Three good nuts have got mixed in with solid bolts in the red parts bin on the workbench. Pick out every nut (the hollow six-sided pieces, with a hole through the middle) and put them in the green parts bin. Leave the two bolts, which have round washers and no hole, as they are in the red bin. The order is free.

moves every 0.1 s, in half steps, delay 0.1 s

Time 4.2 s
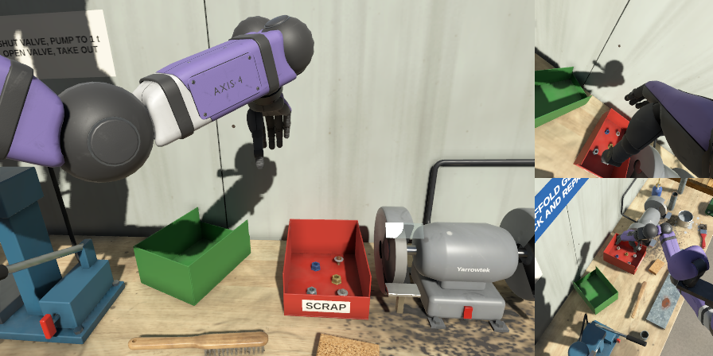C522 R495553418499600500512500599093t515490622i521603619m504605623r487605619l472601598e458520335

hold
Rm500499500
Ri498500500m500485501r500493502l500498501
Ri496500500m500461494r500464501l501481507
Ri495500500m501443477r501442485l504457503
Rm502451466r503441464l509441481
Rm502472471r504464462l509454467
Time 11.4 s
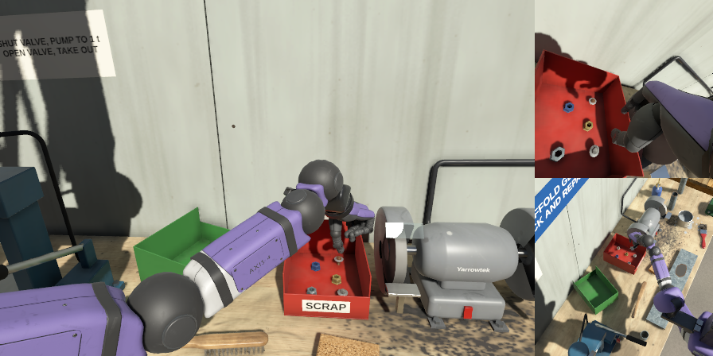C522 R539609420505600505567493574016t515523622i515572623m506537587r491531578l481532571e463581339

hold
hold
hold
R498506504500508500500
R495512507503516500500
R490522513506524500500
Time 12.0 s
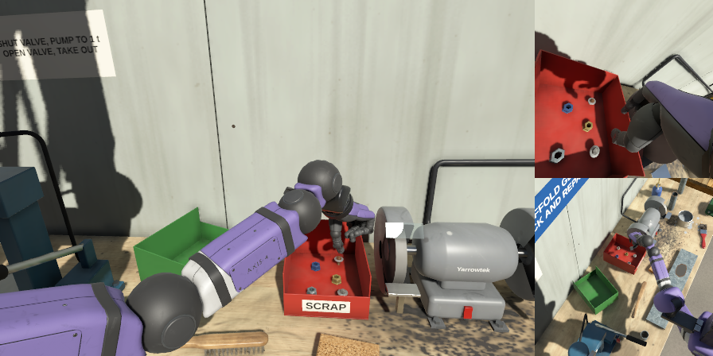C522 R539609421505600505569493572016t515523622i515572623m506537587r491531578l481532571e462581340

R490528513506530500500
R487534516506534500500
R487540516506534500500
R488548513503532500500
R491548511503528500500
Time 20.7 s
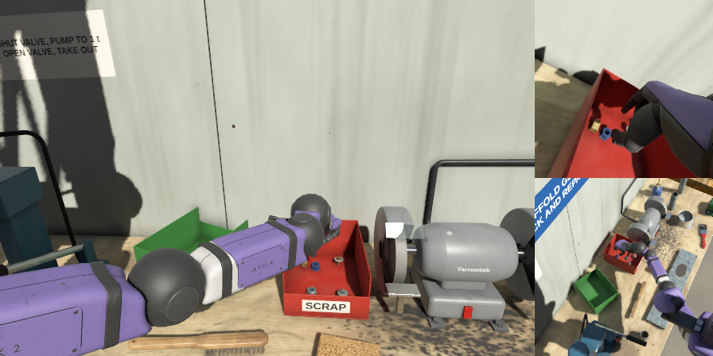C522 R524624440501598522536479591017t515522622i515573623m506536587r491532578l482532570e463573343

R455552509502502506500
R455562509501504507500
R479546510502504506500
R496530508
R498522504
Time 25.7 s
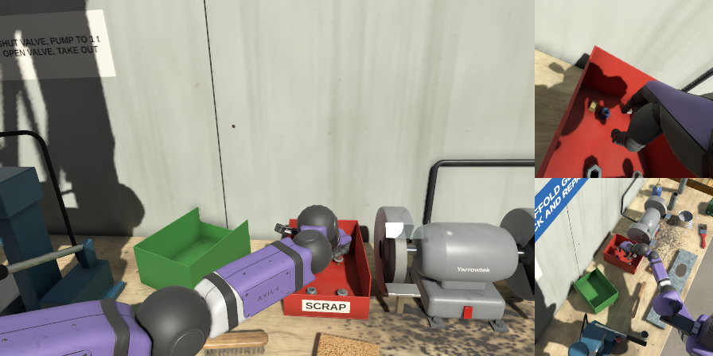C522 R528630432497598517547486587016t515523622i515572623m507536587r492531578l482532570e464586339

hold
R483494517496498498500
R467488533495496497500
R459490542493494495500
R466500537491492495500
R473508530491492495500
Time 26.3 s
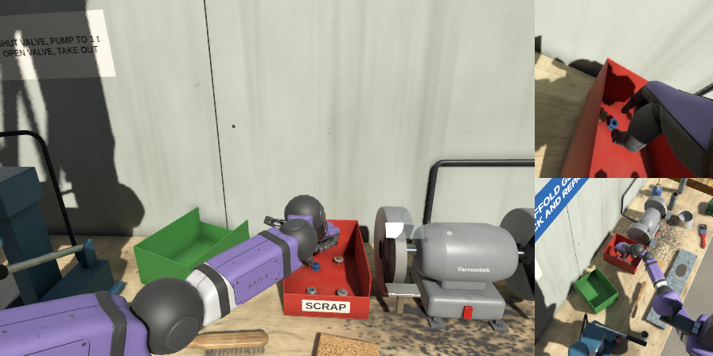C522 R522628439499599513544489589016t515523622i515572623m507536587r492531578l482532570e461586343

R479516525492494496500
R487528516495496497500
R492532512
R497532505
R500530503
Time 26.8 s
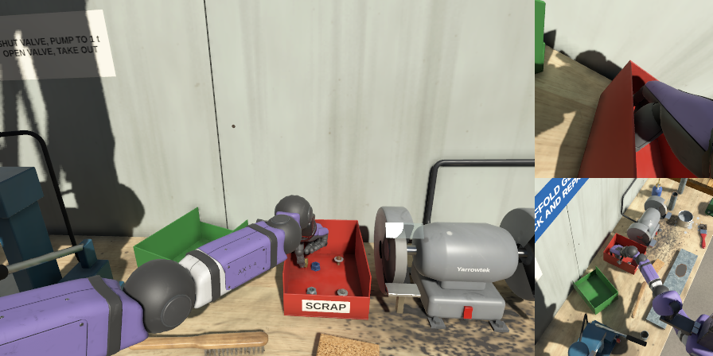C522 R517634444502600508540492591016t515523622i515572623m507536587r492531578l482532570e458582349

R500520503
hold
hold
hold
R499502498t500509500i500495500
R499498498t500513500i500491500
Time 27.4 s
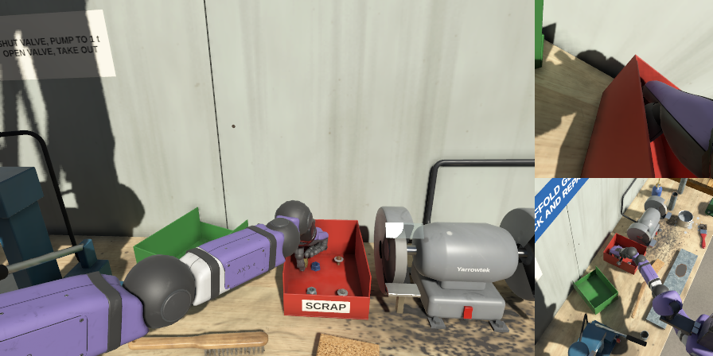C522 R518637444502600508540492591017t515522622i515572623m507536587r492531578l482532570e458581349

R499496498t500513500
Rt500504500i501491499
Rt500502499i500498500m500500499
R501500502t501507497i501494499m500499497r500499497l501500498
Rt502513494i502492498m500498496r500499496l502499496
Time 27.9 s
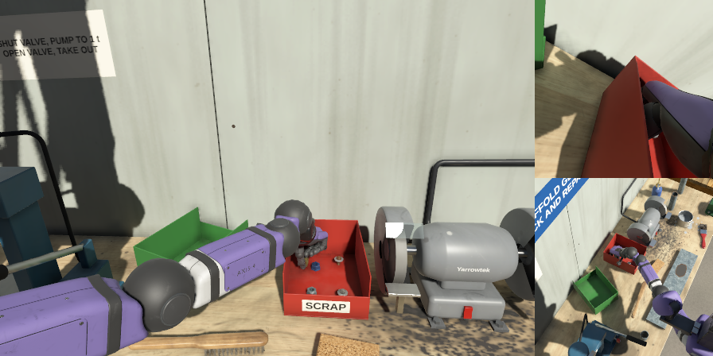C522 R517636444502600508540492591005t515530623i515565623m507536587r492531578l482532570e458582349

Rt501511496i501490498m500498496r500499496
Rt501511497i502487498m500498496r500499496l502499496
Rt500509497m500498496r500499496l501499496
R500496500i502487497m500499496r500499496l501499496
R502490499t501511497m500499496r500499496l501499496
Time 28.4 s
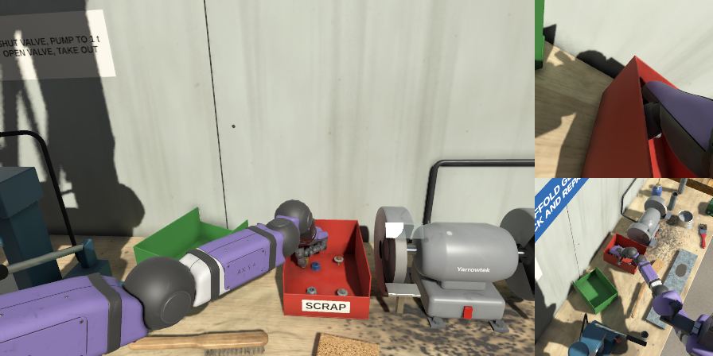C522 R518636444502600508540492591001t515533621i516565623m507533580r492530573l483531564e458581349

R502482499i501489498m500499496r500499496
R503474497m500499496r500499496l500500498
R503468497m500499496r500499496
R506462498
R506460498m500500497r500500497l501501499
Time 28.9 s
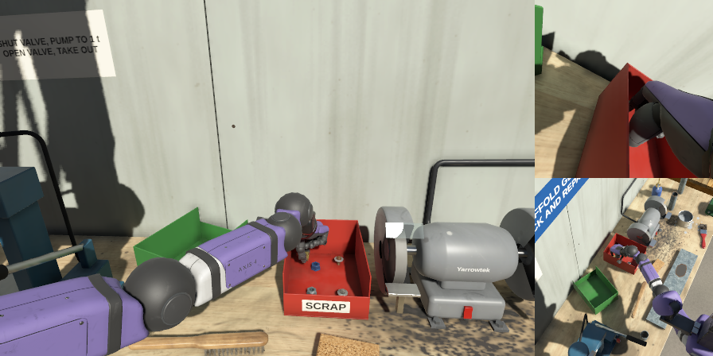C522 R518631444502600508540492591000t515533622i516565623m507532574r492528568l483530559e458581349

R503464497
R500480497
R502492499m500501498r499500497l500501499
hold
hold
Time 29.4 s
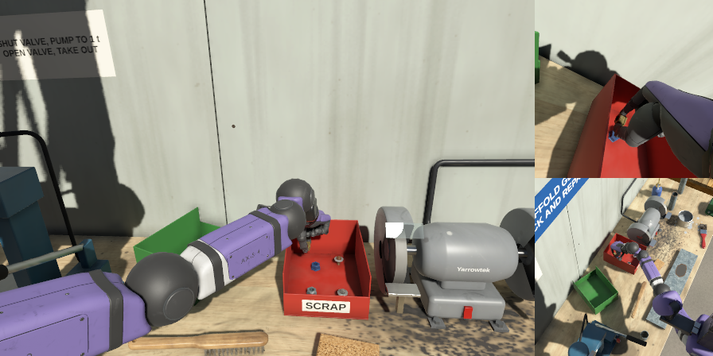C522 R519624443502600508540492591001t515533622i516565623m507532571r492528565l483531557e459579348

R498476501502500499500
R496450501506500495500
R488432502515500490500
R478430502521500485500
R460430505524498482500
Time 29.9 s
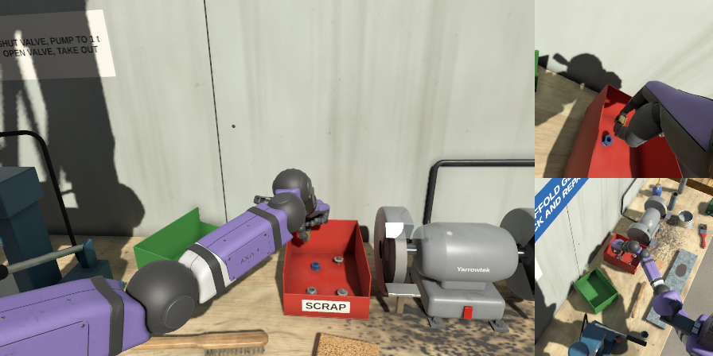C522 R518615444506599514540485591001t515533622i516565623m507533570r492528564l483531556e459583347

R441434513524496482500
R423446520521496488500
R413460524515496493500
R407474529509494498500
R405484530504494502500t502511496r500501498
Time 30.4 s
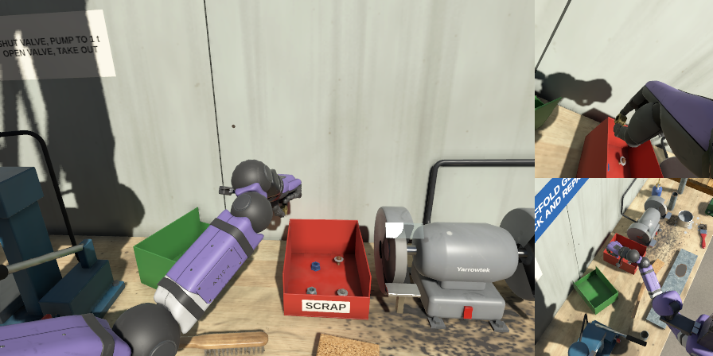C522 R502599448518593533534463587001t515533622i516565623m507533570r492528564l483531556e450600346

R404492531500494503500
R402498530500492503500
R402502530501492504500
R404508531501492504500
R405520530500494503500
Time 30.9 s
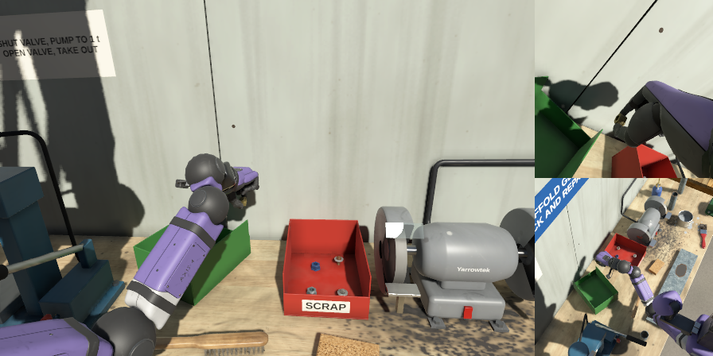C522 R476597456514592536529462588001t516532622i516564623m507533570r492529564l483531556e438605351

R408530530500494503500
R415548527492494506500
R428562524484496509500
R446576522476498509500
R456588519474498509500
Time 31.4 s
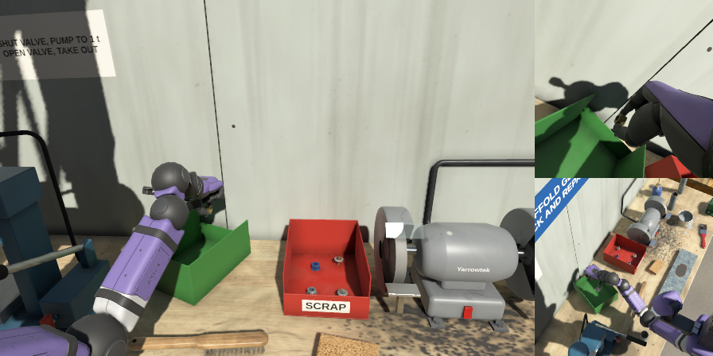C522 R452607463507595531526469591001t516532622i516564623m507533570r492529564l483531556e425611354

R472588513474498506500
R485586507478500505500
R494574505485500504500
R497560503491500502500
R500542500496500501500
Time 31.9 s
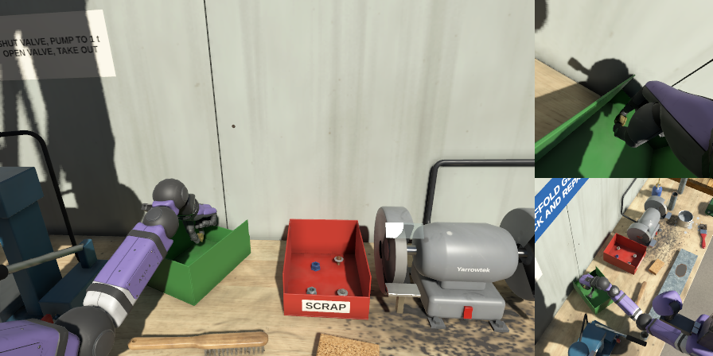C522 R445630466501599510527490596001t516532622i516564623m507533570r492529564l483531556e419609357

R500530500
R502516499
hold
R500500500
hold
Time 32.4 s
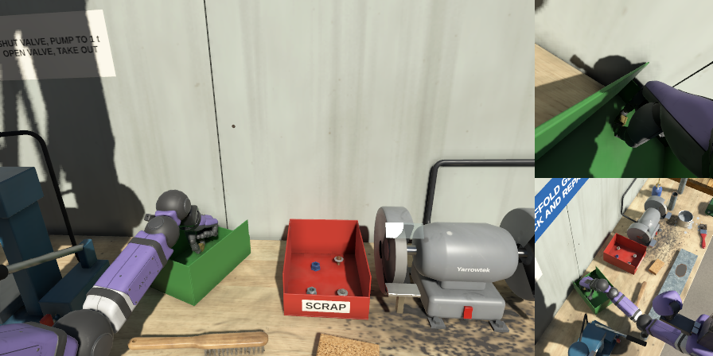C522 R445637466500600508527492596001t516533622i516564622m507533570r492529564l483531556e419611357

Rt502509497i501492498r500500499
Rt500504499i500497500
R500502500t500499500i500501500r499500500l499500500
Rt500498500i500502500r499500500l499500500
R500498500t500497500i500503501r500500499l501500500
R500484500t500496500i500504500r501500500l501500500
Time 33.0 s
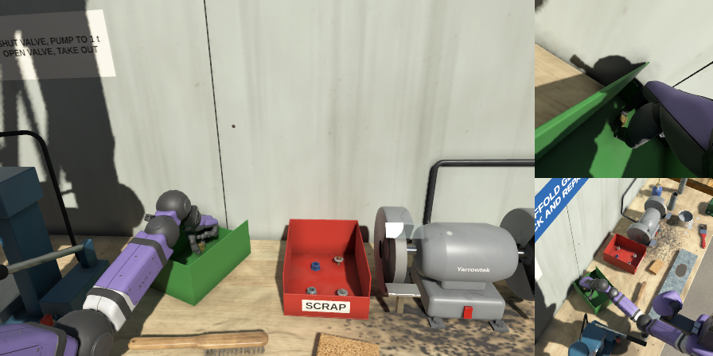C522 R445637466500600508527492596004t516530622i516566623m507533570r491529564l482531556e419611357

R500468500502500499500t500493500i500507500m500502505r500501506l500501504
R502444499506500498500i499505500m500502510l500500506
R505426496513500497500m500500510l500500507
R516408491520502496500t499498500m500501509r500502508l500501510
R527402485526504494500m500501503l500501508
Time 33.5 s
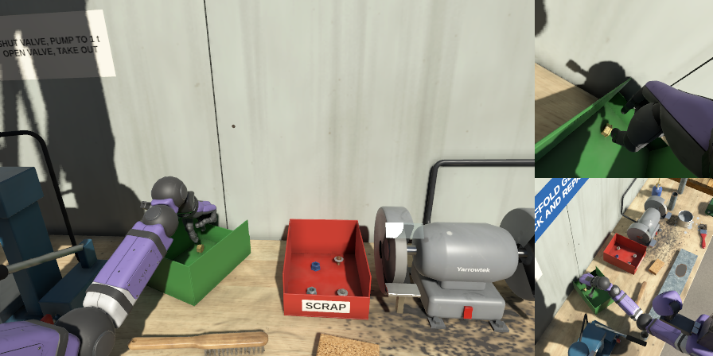C522 R446623465502599515527485595014t516523622i515572623m507534580r492530570l482531562e420610357

R543406480529508494500m499501503r500500505
R558418475529514497500m499501503r499500502l500500503
R575434471523520502500
R588448468516524507500m500501503
R598464467512528511500m500501502
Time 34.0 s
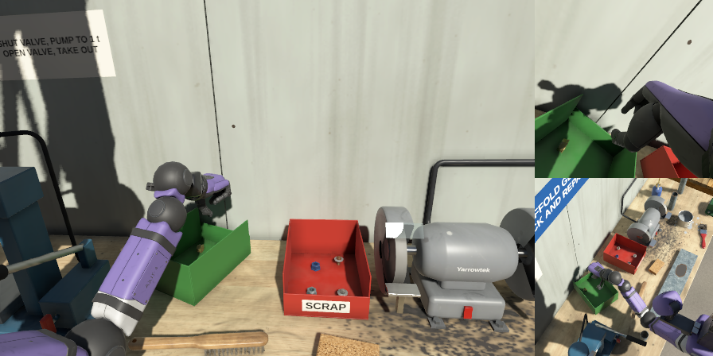C522 R461601460508593537538463585016t515523622i515572623m506535585r491531578l482532570e425612353

R601478465509530514500
R598490465507532515500
R598496465507534518500
R597502466507534518500
R599504466507534515500
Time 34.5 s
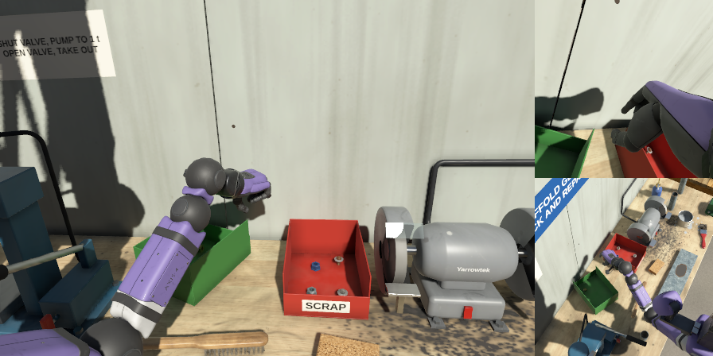C522 R487596451506590542565464567017t515522622i515572623m506536587r491531578l482532570e434610350

R601512465507532515500
R601520465507530515500
R599534466500528516500
R591548471493524519500
R576562478484520521500
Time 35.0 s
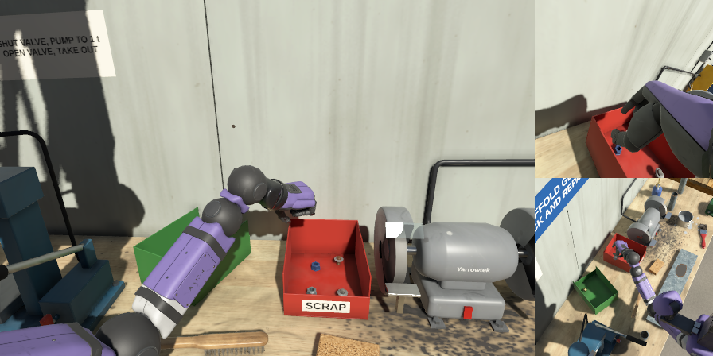C522 R514602442504590544586474544017t515522622i515572623m506536587r491531578l482532570e442605348

R561574483478514524500
R538580492478506521500
R523580496480502517500
R509568498486500512500
R503552500494500505500
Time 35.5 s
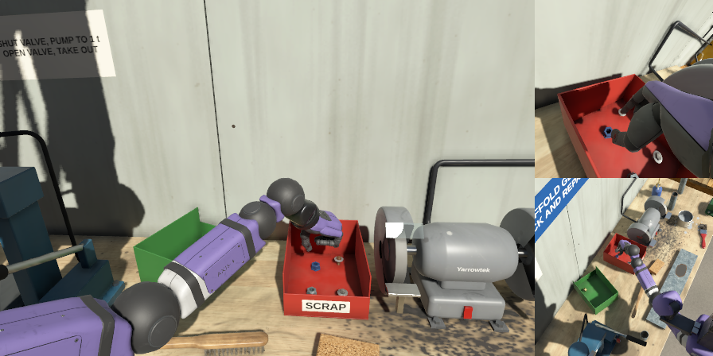C522 R525623438490596527592498539017t515522622i515572623m506536587r491531578l482532570e451593350

R502532499
hold
hold
hold
R497520505
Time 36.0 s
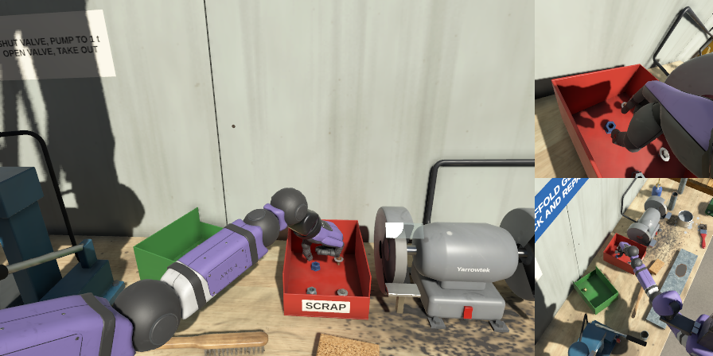C522 R526628438489596526592500539017t515522622i515572623m506536587r491531578l482532570e451592350

R495540509
R492544509
R494534508
R498526507
R500516506
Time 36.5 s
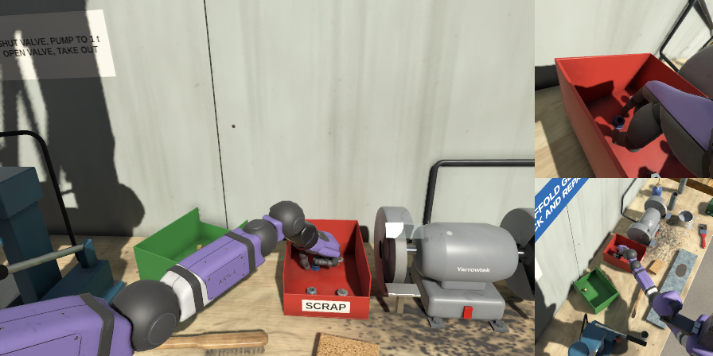C522 R524637440489596526592500539017t515522622i515572623m506536587r491531578l482532570e450592351

hold
R499508498
Rt501501500
hold
Rt500504500i500496500
R497502497t500512500i501488499
R496498498i501488498
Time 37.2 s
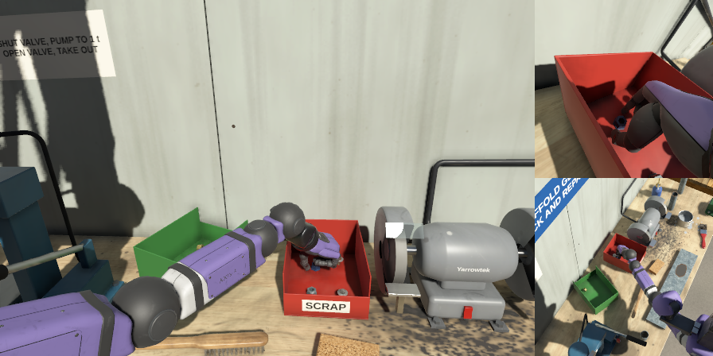C522 R525637440489596526592500540016t515522622i515571623m506536587r491531578l482532570e451591351

Rt500511500i501495499
R500498500t500500499i500502500
Rt501503498i501496500m500500498r500500499l501500500
Rt501507497i501489498m500498496r501499496l501500497
Rt501510497i501488498m500498496l502499496
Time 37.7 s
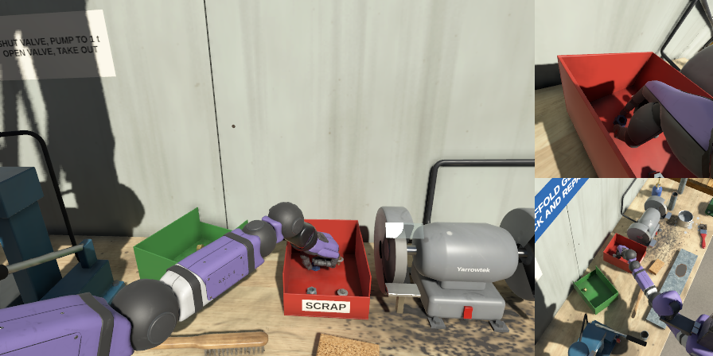C522 R524637440489596526592500539004t515531622i516565622m506536587r491531578l482532570e450592351

R500498500m500498496r500499496
R502490499t501512496i502488497m501498496r500499496l502500496
R502480496t502513496m501499496r500499496l501500496
R503468495m500499496r500499496l501499496
R502462493t501513496m500499496r500499496l501499496
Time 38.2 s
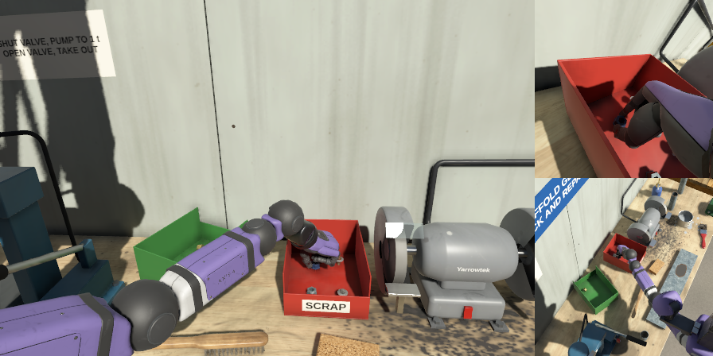C522 R524635440489596526592500539001t515531622i516562622m507533580r492529572l483531563e450592351

R503458495m500499496r500499496
R503462495m500499496r500499496l500500498
R502476496m500499496r500499496l500501498
hold
R498500501498500501500t502512496m500500497r500500497l500501499
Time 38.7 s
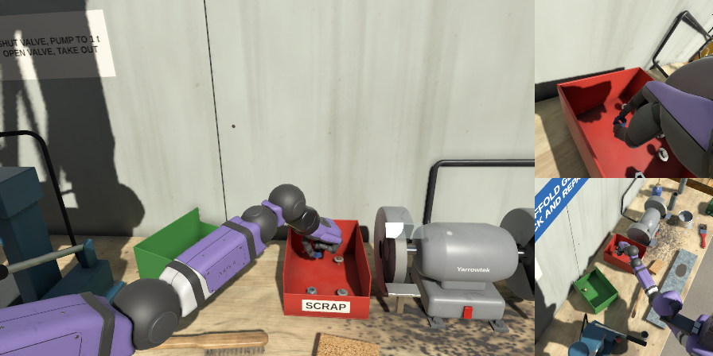C522 R525626438489596526592500539001t515531622i516562622m507532574r492528567l483530558e451592351

hold
hold
R499478498505500496500
R499452498509500492500m500501499r500501498
R496438498517500486500
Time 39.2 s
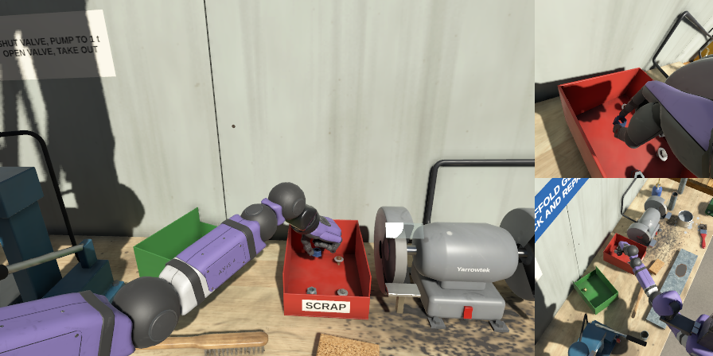C522 R525624438490596527592499539001t515531622i516562622m507532571r492528565l483531557e451592351

R489434499522498479500
R466440500523492478500
R444444505523486481500
R422460510515482487500
R406476516506478492500
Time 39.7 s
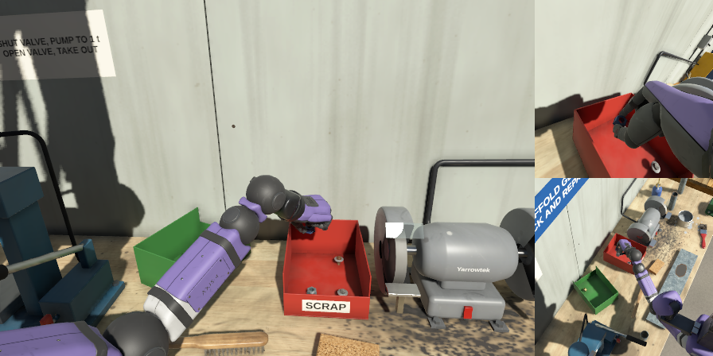C522 R519607439503590544588476542001t515531622i516562622m507533570r492529564l483531557e445605346

R397488521500472494500
R396496519498468494500
R398500518496466495500
R397502521497464497500
R400502521497464497500
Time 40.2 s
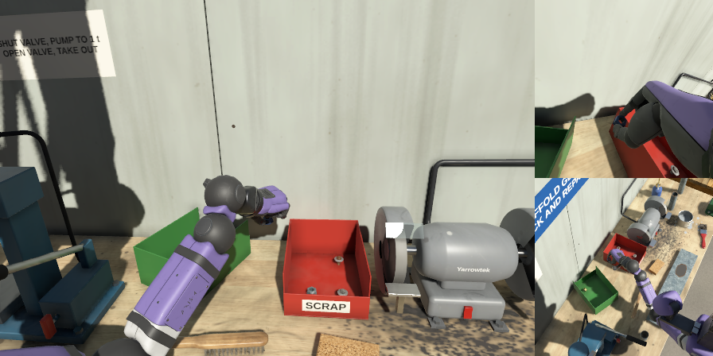C522 R492603444498589545572470562001t515531622i516562622m507533570r492529564l483531557e440613343

R400502521496464495500
R397502521496462495500
R397502521497462497500
R397506521496466498500
R397510521496468498500
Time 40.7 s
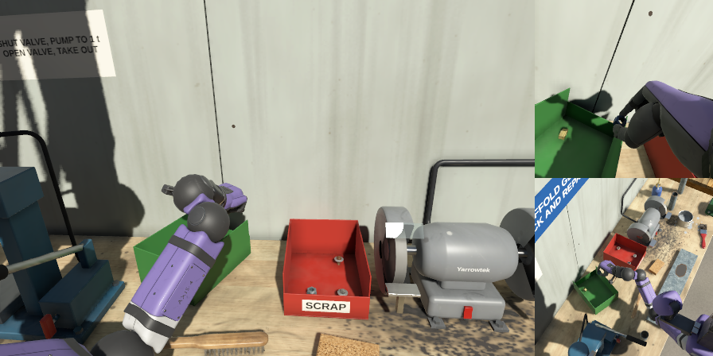C522 R464603449489590541547468582001t515531622i516562622m507533570r492529564l483531557e439611346

R399518522494470500500
R407534520490476503500
R427558519481482505500
R450580516472486508500
R474588509470492507500
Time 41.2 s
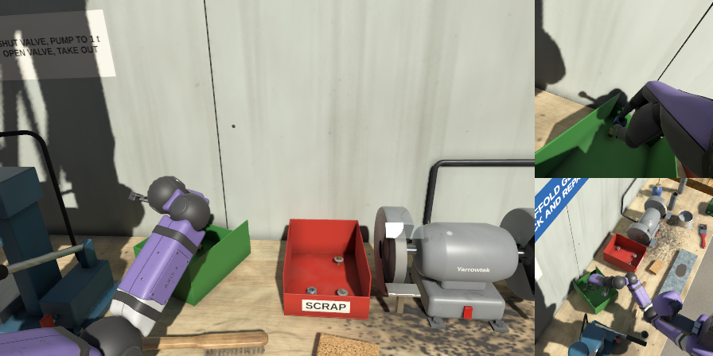C522 R439612454479593529526476594001t515531622i516562622m507533570r492529564l483531557e433609351

R491588505472496508500
R498578501478498505500
R501562502487500503500
R498544501493502501500
R500530500
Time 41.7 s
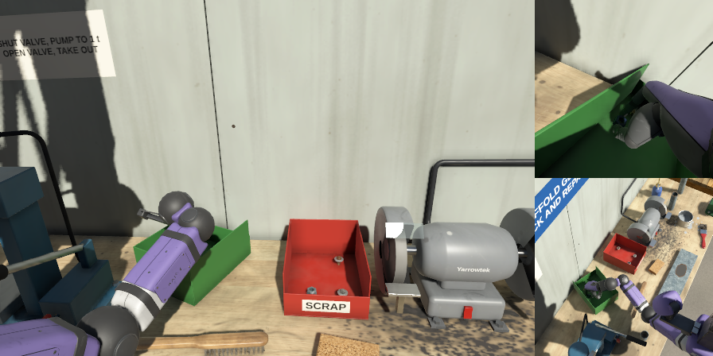C522 R435633454473596507522499597001t515531622i516562622m507533570r492529564l483531557e431607354

R501514502
hold
hold
hold
Rt502509497i501491498
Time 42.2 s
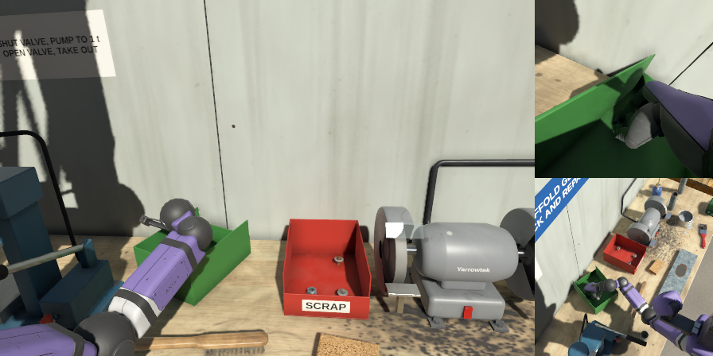C522 R435637454473596506523500597001t515531622i516562622m507533570r492529564l483531557e430609353

R500502500t500503499i500497499
R500500500t500499500i500501500r500500499
R500496500t500498500i500502500r500500499
R500484500t500497500i500503500r499500500
R500468500504500499500t500496500i500504501r499500500
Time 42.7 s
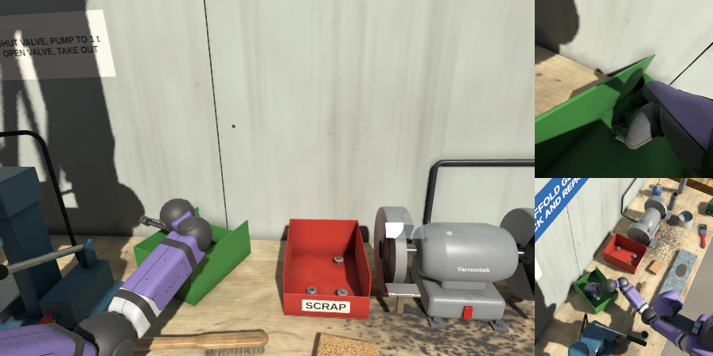C522 R435637454473596506523500597004t515530622i516564622m507533570r493529564l483531557e430609353

R502444499512500498500t500494500i500507501m500500506r500500503l500500506
R500424494517500496500m500501506r500502509l500500508
R503408495526502494500m500502508l500499508
R508406491532504491500i499502500m500501504r499501505l500501507
R532420479528508492500m500500507r499501503
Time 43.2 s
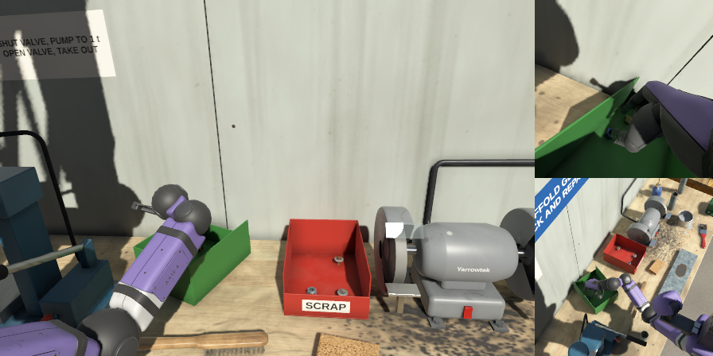C522 R435620454477595519524486596014t515523622i516571623m507534577r492530572l483531564e431608353

R560438468520514493500m499502507r499501503l500502504
R584462460510520497500m499502507r500501503
R593484456502524499500m500501503
R598496455497526500500m500501502l500500502
R598500455496528501500
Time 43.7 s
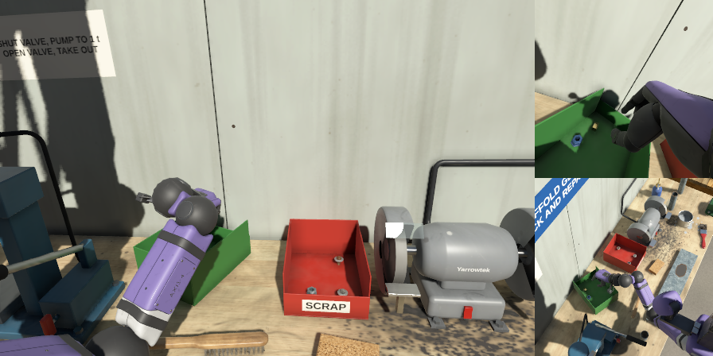C522 R452606446486592537536470588016t515523622i515573623m506536586r491531578l482532569e438611347

R596500456496530501500
R596500456497532500500
R596500456497534500500
R595500454496534501500
R595500454497532500500
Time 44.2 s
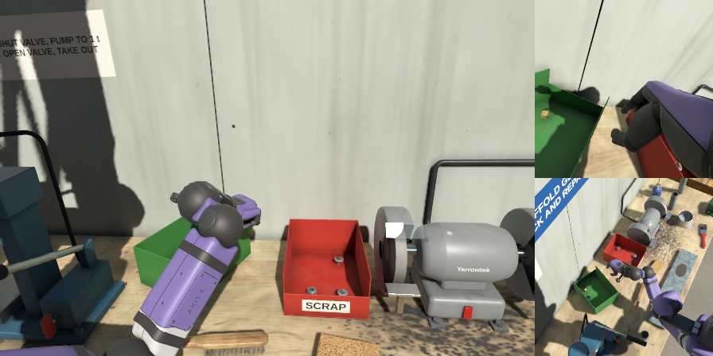C522 R479606434496593536560473575016t515523622i515573623m506536587r492532578l482532570e445611340

R590500458497530500500
R564502467497522500500
R537498482499512498500
R522498489502508499500
R519500489500506500500
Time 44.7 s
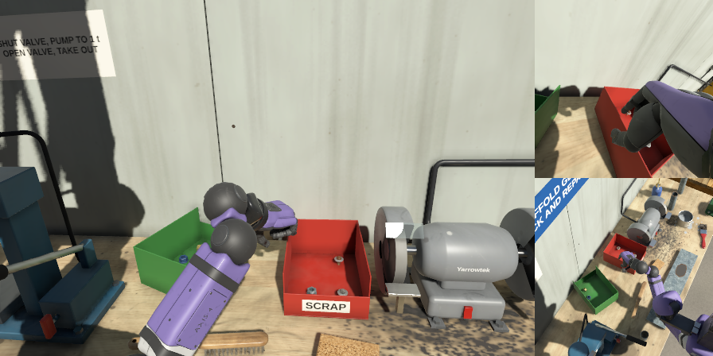C522 R499606425503594534575475561016t515523622i515573623m506536587r492532578l482532570e447614336

R521498488499506498500
R524496488500506497500
R521498490500506500500e480516501
R522496489500508500500e474512509
R525500487500506500500e475508513
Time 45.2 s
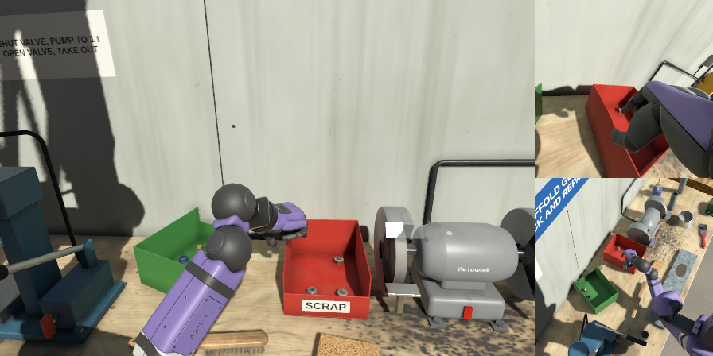C522 R505606423505594534579475557016t515523622i515573623m506536587r492532578l482532570e444616335

R532506479497508500500e483498517
R540510477496508501500e495488519
R544510478494508502500e506482516
R546512480494508502500e513480512
R542522485490510506500e514468522
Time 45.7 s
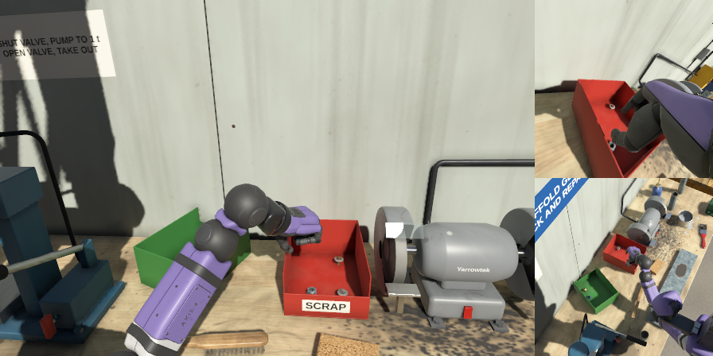C522 R513608418506595531583478552016t515523622i515573623m506536587r492532578l482532570e441615340

R533542493483508514500
R521554500479506518500
R513560500477504519500
R507556502480502517500
R504550502486502512500
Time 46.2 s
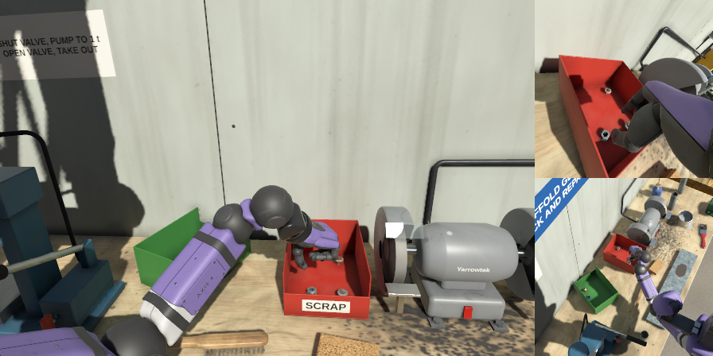C522 R520619415495599516587496548016t515523622i515573623m506536587r492532578l482532570e445605346

R501540502492500506500
R500522500
hold
hold
hold
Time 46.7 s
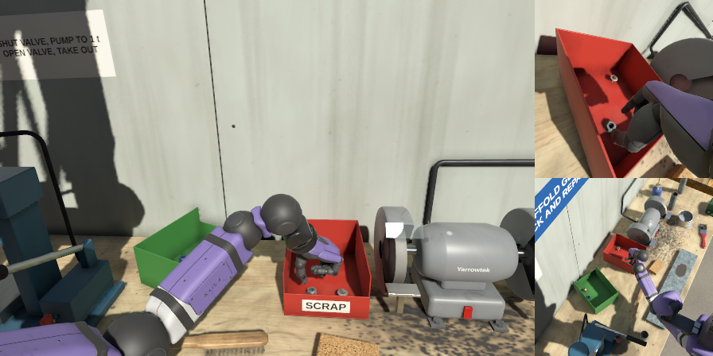C522 R520627415489599510588505548016t515523622i515573623m506536587r492532578l482532570e446604346

R497520500500504500500
R496540501500508500500
R493546501500508500500
R496538501500506500500
R498526501
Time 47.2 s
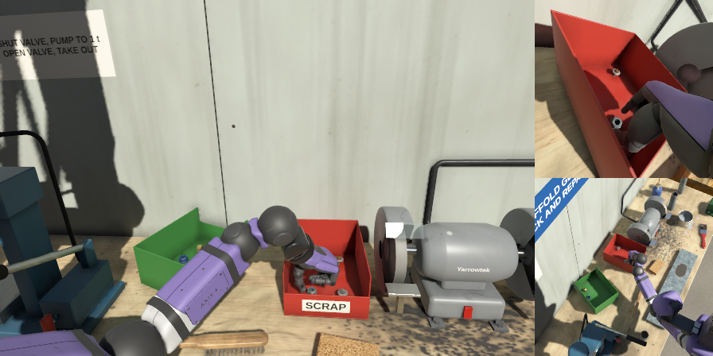C522 R519634416490599510590505544016t515523622i515573623m506536587r492532578l482532570e444607345

R498516501
R498506501
hold
hold
R500504500
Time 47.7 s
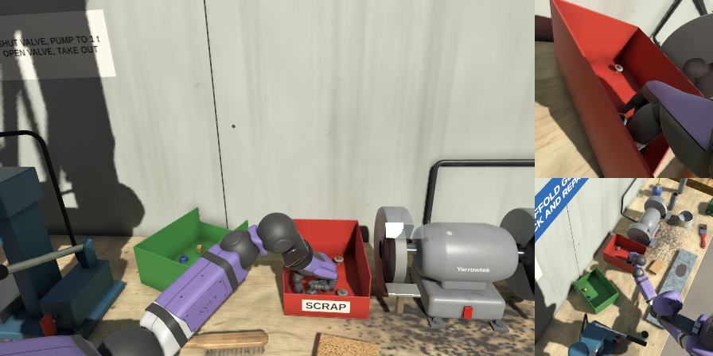C522 R519637416490599510590505543016t515523622i515573623m506536587r492532578l482532570e443609344

R500508500
hold
hold
hold
R499502498t500508500i501492499
R502500499t500511500
